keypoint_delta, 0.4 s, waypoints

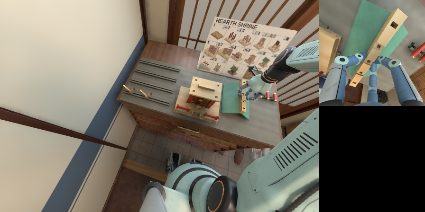R 473 556 321, 0 100 0, 96 0 -29, 12, tips 0 -23 147, 5 8 144, -7 8 143. Base. Camera 641, 0 91 42, 100 0 0

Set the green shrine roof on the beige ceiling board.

R488449500513501495490501505t500518492i486487489m510490493 B500500500
